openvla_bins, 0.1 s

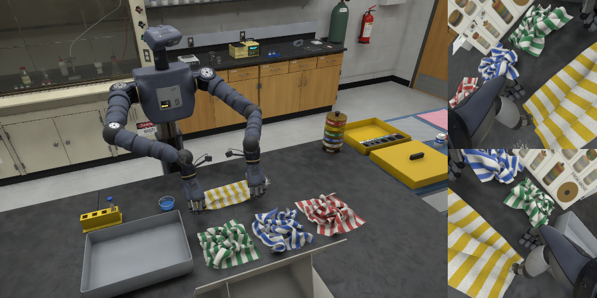R -110 241 1249, -4 74 67, 44 62 -65, 47, tips 15 16 125, 21 78 125, 4 78 125, -13 78 121, -27 81 109. L 124 191 1306, 2 73 69, -17 -67 72, 46, tips 15 -16 124, 21 -77 125, 4 -78 125, -13 -78 122, -27 -80 110. Base. Camera 899, -5 -85 -52

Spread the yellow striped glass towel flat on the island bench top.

129 127 123 122 130 125 125 128 128 128 128 128 128 128 128 128 128 128 128 128 128 128 129 127 122 122 129 127 123 128 128 128 128 128 128 128 128 128 128 128 128 128 128 128 128 128 128
